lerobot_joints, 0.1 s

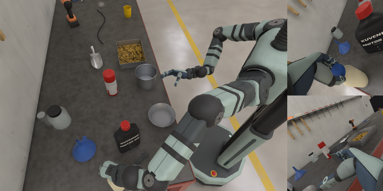R joints 62 17 54 104 -60 34 -45, 438 124 105, 18 98 -11, 98 -18 1, 81, tips 13 -10 103, 18 89 104, 3 90 105, -11 90 102. L joints 144 54 -67 61 -57 -23 -24, 354 698 184, 1 -1 -100, -99 -16 0, 36, tips 13 -15 105, 18 -62 106, 3 -64 105, -10 -56 102. Torso joints 786. Camera 161 775 910, 34 -48 -81, -83 -56 -1
{"right_j1.pos": 62.0, "right_j2.pos": 17.4, "right_j3.pos": 54.5, "right_j4.pos": 103.5, "right_j5.pos": -60.5, "right_j6.pos": 34.3, "right_j7.pos": -44.9, "right_grip.pos": 100, "right_thumb_x.pos": 12.6, "right_thumb_y.pos": -10.4, "right_thumb_z.pos": 103.3, "right_index_x.pos": 17.7, "right_index_y.pos": 89.0, "right_index_z.pos": 104.3, "right_middle_x.pos": 3.3, "right_middle_y.pos": 89.6, "right_middle_z.pos": 105.3, "right_ring_x.pos": -10.5, "right_ring_y.pos": 89.9, "right_ring_z.pos": 102.2, "left_j1.pos": 143.7, "left_j2.pos": 53.7, "left_j3.pos": -67.1, "left_j4.pos": 60.9, "left_j5.pos": -56.6, "left_j6.pos": -22.9, "left_j7.pos": -23.6, "left_grip.pos": 45, "left_thumb_x.pos": 12.9, "left_thumb_y.pos": -14.5, "left_thumb_z.pos": 104.7, "left_index_x.pos": 17.8, "left_index_y.pos": -62.2, "left_index_z.pos": 105.8, "left_middle_x.pos": 3.3, "left_middle_y.pos": -64.1, "left_middle_z.pos": 105.1, "left_ring_x.pos": -10.3, "left_ring_y.pos": -56.4, "left_ring_z.pos": 101.9, "t1.pos": 786.4}

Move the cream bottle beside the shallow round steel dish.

{"right_j1.pos": 62.0, "right_j2.pos": 17.5, "right_j3.pos": 54.4, "right_j4.pos": 103.7, "right_j5.pos": -60.6, "right_j6.pos": 34.2, "right_j7.pos": -44.9, "right_grip.pos": 100, "right_thumb_x.pos": 12.5, "right_thumb_y.pos": -10.3, "right_thumb_z.pos": 103.3, "right_index_x.pos": 17.8, "right_index_y.pos": 89.0, "right_index_z.pos": 104.3, "right_middle_x.pos": 3.3, "right_middle_y.pos": 89.6, "right_middle_z.pos": 105.3, "right_ring_x.pos": -10.6, "right_ring_y.pos": 89.9, "right_ring_z.pos": 102.2, "left_j1.pos": 145.8, "left_j2.pos": 48.3, "left_j3.pos": -72.3, "left_j4.pos": 69.9, "left_j5.pos": -62.5, "left_j6.pos": -20.8, "left_j7.pos": -29.5, "left_grip.pos": 26, "left_thumb_x.pos": 13.9, "left_thumb_y.pos": -33.5, "left_thumb_z.pos": 100.2, "left_index_x.pos": 16.8, "left_index_y.pos": -48.7, "left_index_z.pos": 102.3, "left_middle_x.pos": 3.4, "left_middle_y.pos": -59.3, "left_middle_z.pos": 104.0, "left_ring_x.pos": -9.9, "left_ring_y.pos": -55.3, "left_ring_z.pos": 101.3, "t1.pos": 786.5}
